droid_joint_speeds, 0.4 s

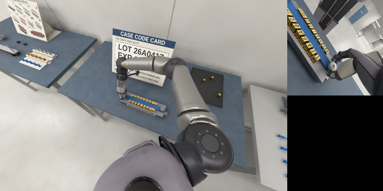R joints 85 28 73 70 129 81 68, 466 -53 60, 1 0 -100, -82 57 0, 31, tips 12 17 104, 20 60 106, 5 62 105, -9 36 46. Torso joints 840. Base. Head -24 61. Camera 112 -29 645, 45 -20 -87, -41 -91 0

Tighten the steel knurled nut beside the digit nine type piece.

[0.09, -0.51, -0.21, -0.19, -0.56, 0.66, -1.55, 0.59, 0.001, -0.003, 0.000, 0.000, 0.002, 0.000, 0.000, 0.000, 0.000, 0.001, -0.005, 0.016, 0.000, 0.000, 0.000, 0.000, 0.00, 0.00]
